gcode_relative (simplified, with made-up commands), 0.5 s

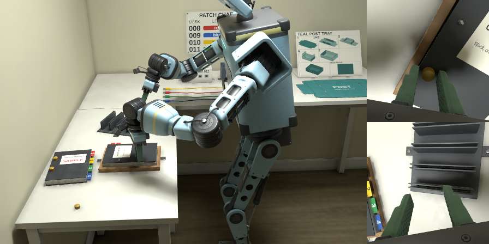R 486 -53 985, 41 17 -90, -5 -98 -21, 45. L 478 295 904, 0 0 -100, 29 -96 0, 27. Base. Camera 317 1637 1692, -1 -90 -43, -100 3 -2

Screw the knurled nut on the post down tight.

T2 G91 G1 X0.2 Y0.5 Z-0.9 A-0.1 B0.0 C45.1 S0.4
